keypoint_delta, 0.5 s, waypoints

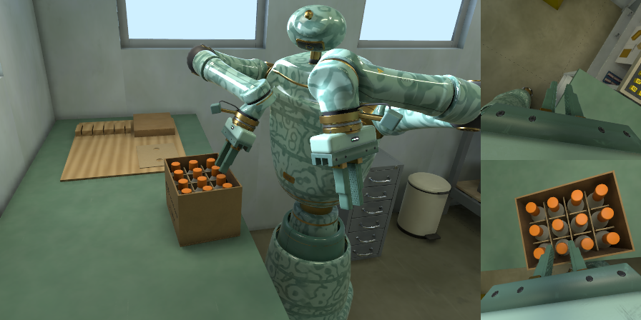R -33 437 883, -43 89 -16, -33 0 94, 29. L 203 324 536, 20 94 -29, -84 1 -55, 16. Base. Camera 617, 2 43 90, 100 -4 0

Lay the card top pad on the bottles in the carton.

R499473500500501500500501500
